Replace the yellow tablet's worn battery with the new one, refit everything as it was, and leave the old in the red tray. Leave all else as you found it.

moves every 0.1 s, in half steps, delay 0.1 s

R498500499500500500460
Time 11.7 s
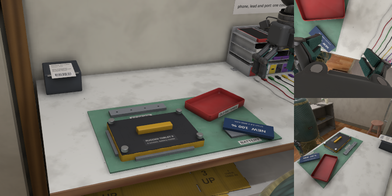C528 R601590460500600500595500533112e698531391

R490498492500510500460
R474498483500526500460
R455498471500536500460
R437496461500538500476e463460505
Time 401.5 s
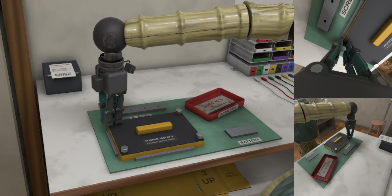C528 R484617436500600500554500416013e603547435

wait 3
R500498500500500500511
R500498500500492500500
R501498498500456500500e500518506
R501500498500416500500e501530511
R500500500500400500500e501532511
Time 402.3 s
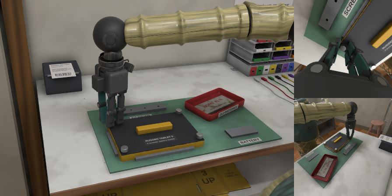C528 R484617436500600500572500431024e603551437

R498500499500396500500e501530511
R498500499500396500500e499530510
R500500500500396500500e499528508
R500500500500396500500e499528508
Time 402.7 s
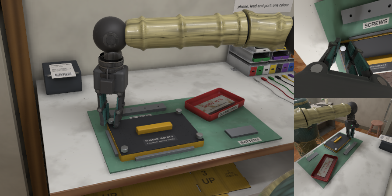C528 R484617436500600500600500503024e604557439

R499500497500398500500e499528508
R499500497500398500500e500524506
R500500500500396500500e498522506
R500500500502398501500e498522506
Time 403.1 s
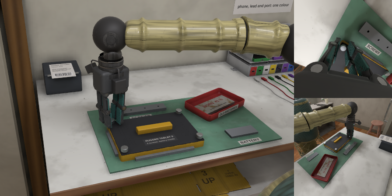C528 R484617436500600500568500574024e603563440

R498500499500400500500
R500502500500400500500e501520504
R500498500500400500500e498526506
R500500500500402500500
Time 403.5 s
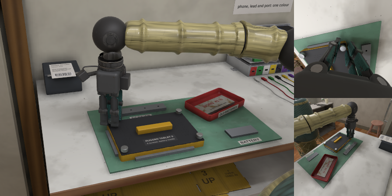C528 R484617436500600500497500600024e603568441

R499500497500402500500e499520504
R499498497500402500500
R500500500500402500500e497518503
R500500500499402502500
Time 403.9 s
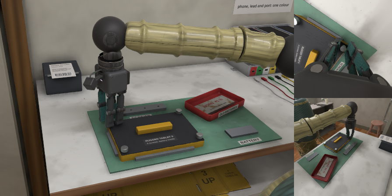C528 R484617436500600500429500570024e603571442

R500502500499400502500e503518503
R500500500502400501500e497520503
R500500500502402501500e495518503
R498500499500402500500e499514502
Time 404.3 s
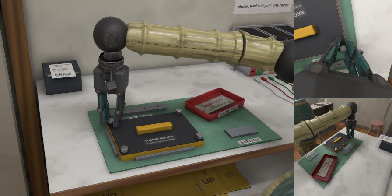C528 R484617436500600500400500502024e603575443

R501500498500402500500e497512501
R501500498500402500500e497512501
R500498500500400500500e499514502
R500498500500400500500e497512501
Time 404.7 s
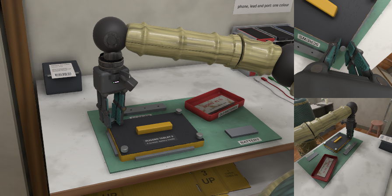C528 R484617436500600500426500433024e602578443

R500500500500406500483e497512501
R498500499500440500500
R498500499500482500500
R499500497500534500500e500498500
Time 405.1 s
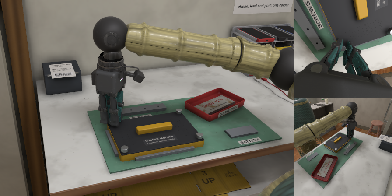C528 R484617436500600500472500404013e602579443

R500500500500578500500e504492499
R500500500500596500500e503488499
R500500500500600500500e503488499
R498500499500600500500e501486498
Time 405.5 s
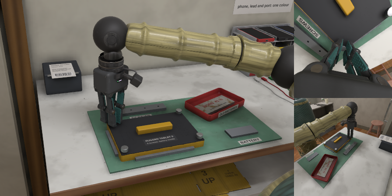C528 R484617436500600500425500434013e602577443

R499500497500598500500e501486498
R498500499500598500500e501486498
R498500499500598500500e501486498
R500500500500600500500e501488498
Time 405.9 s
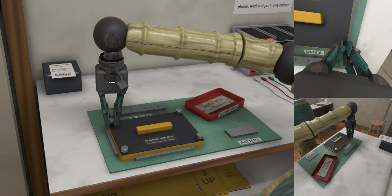C528 R484617436500600500400500504013e603574443

R500500500500600500500
R498500499498598499500e497482497
R498500499498598499500e499488497
R498500499500600500500e497484497
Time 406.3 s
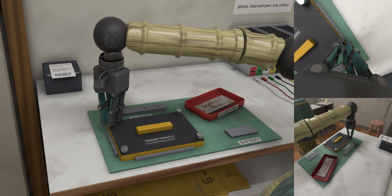C528 R484617436500600500430500572013e603570442

R498500499500600500500e501482496
R498500499500598500500e501482496
R500500500498598499500e501482496
R500500500498600499500e499480496
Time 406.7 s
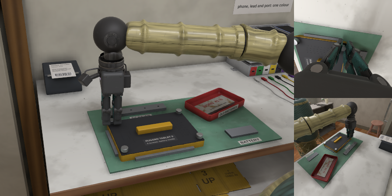C528 R484617436500600500499500600013e604566441

R498500499500600500500e499480496
R498500499500598500500e499480496
R498500499498598499500e497480495
R498500499498602499500e500478494
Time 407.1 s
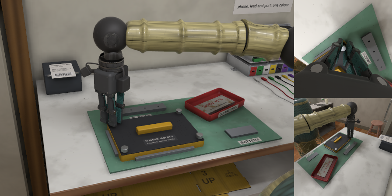C528 R484617436500600500569500573013e604562440

R500500500500604500500e498476493
R500500500501604498500e498474493
R500500500501604498500e499472491
R498500499500604500500e499472491
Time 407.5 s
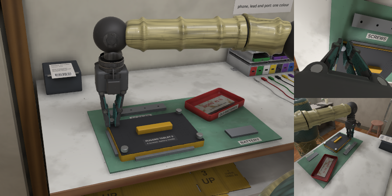C528 R484617436500600500600500503013e603556438

R500500500500604500500e499472491
R500500500500606500500e499470489
R500500500500606500500e497470489
R500500500500574500500
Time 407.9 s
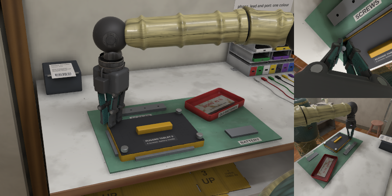C528 R484617436500600500572500431013e603550436

R500500500500530500500
R500500500500508500500
hold
hold
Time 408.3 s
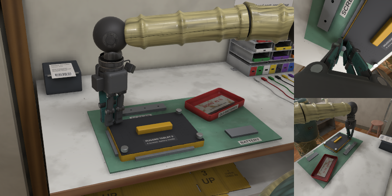C528 R484617436500600500554500416013e603548436

R500500500500518500500
R500500500500540500500e499492497
R500502500500536500500
R500502500500516500500
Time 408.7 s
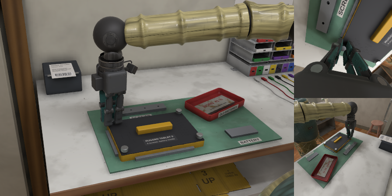C528 R484617436500600500539500408013e603547435

hold
hold
hold
R500502500500500500511
hold
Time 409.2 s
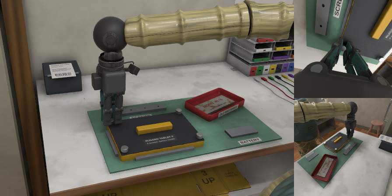C528 R484617436500600500535500406013e603547435

hold
hold
hold
hold
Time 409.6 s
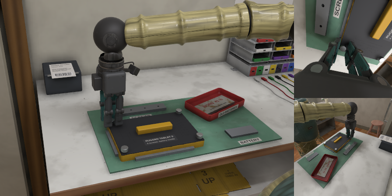C528 R484617437500600500535500406024e603547435

R499484497
R499466497500500500536
R500446500e501478490
R500430500e502474488
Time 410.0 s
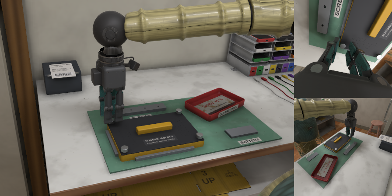C528 R484610436500600500535500406052e603543434

R500416500e501468485
R500412500e499464485
R500424500e497468484
R498438499e496474486
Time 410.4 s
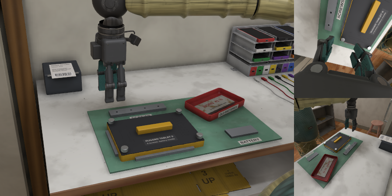C528 R484592436500600500535500406060e604536430

R498454499e495482490
R500466500e496486492
R500484500e497494497
hold
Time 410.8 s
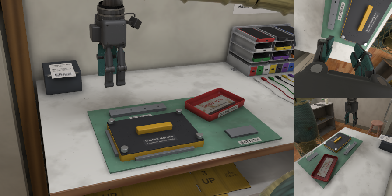C528 R484585436500600500535500406060e603533429

hold
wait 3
R500502500
hold
hold
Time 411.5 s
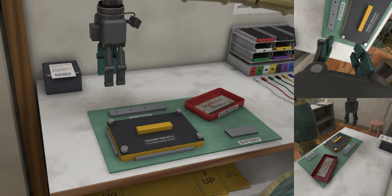C528 R484585436500600500535500406060e603533429

hold
hold
hold
hold
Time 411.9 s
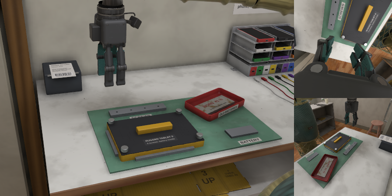C528 R484585436500600500535500406060e603533429

hold
hold
hold
hold
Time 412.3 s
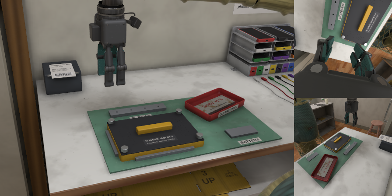C528 R484585436500600500535500406060e603533429

done
